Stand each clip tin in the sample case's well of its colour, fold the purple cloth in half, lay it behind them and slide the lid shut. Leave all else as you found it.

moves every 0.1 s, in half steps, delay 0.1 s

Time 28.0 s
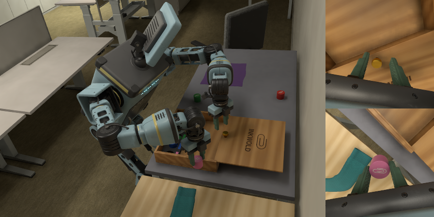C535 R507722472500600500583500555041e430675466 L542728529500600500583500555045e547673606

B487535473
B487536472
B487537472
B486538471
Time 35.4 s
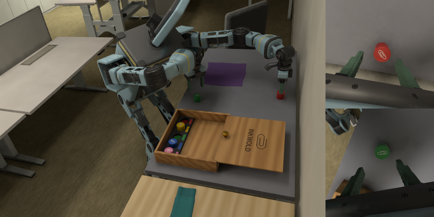C535 R521732623499600500591501542070e472671561 L637740609500600500535500594070e594683672

R503548509
R501530502
hold
hold
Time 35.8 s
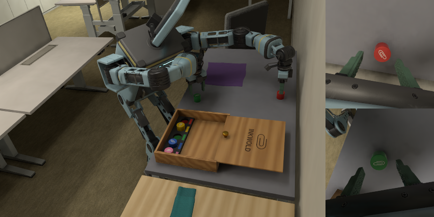C535 R522740625500600500591500542070e475675564 L637740609500600500535500594070e594683672

hold
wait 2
R499500498
hold
R499500498
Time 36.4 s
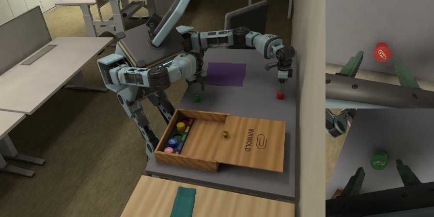C535 R522740625500600500591500542070e475675563 L637740609500600500535500594070e594683672

hold
hold
R498516501 L501520502
R499532503500500500487 L499538504500500500487
R499540503 L502544506
